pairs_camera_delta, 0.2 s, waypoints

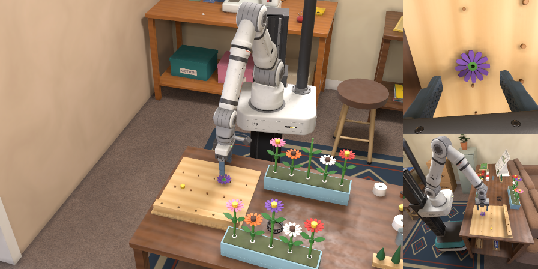R 91 120 1874, 3 81 59, -33 57 -75, 72. Base. Camera 1279, -3 -81 -58

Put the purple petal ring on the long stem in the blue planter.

position x=-4 y=+24 z=+18 rotation rx=-0.1 ry=-0.5 rz=+0.1 | base forward=-1 left=+0 turn_left=+0.0
